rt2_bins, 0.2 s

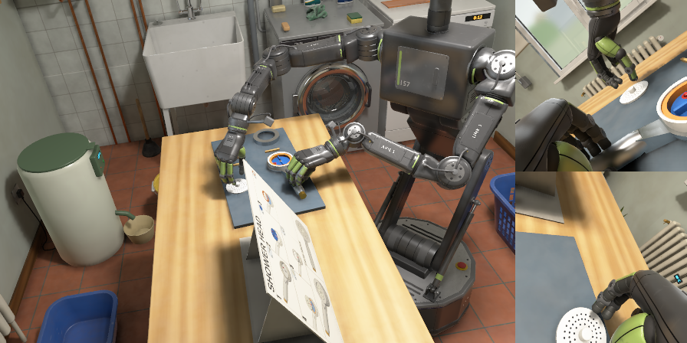R 621 -314 916, 0 1 -100, 98 19 0, 39, tips 15 19 125, 24 73 126, 6 74 126, -9 40 66, -21 39 60. L 507 -171 897, 43 -24 -87, -76 42 -49, 19, tips 15 -29 124, 20 -62 125, 4 -63 125, -12 -62 122, -27 -58 110. Base. Camera 1352 601 1766, -54 -60 -58, -69 72 -10

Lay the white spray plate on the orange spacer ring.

0 129 128 118 128 128 128 172 128 130 128 128 126 128 128 125 128 128 128 128 128 128 128 128 128 128 128 128 128 245 128 128 128 128 128 128 128 128 128 128 128 128 128 128 128 128 128 128
